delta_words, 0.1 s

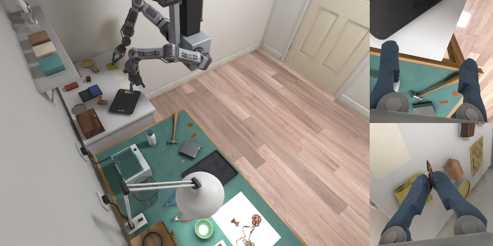R -536 1015 1331, -62 70 -36, -61 -71 -35, 1. L -312 978 999, 0 100 1, 83 0 55, 72. Base. Camera 1182, 0 81 59, 100 1 0

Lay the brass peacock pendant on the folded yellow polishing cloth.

R left 32 down 21 away 51 cw 3 tipleft 1 close 1 L right 0 B500500500
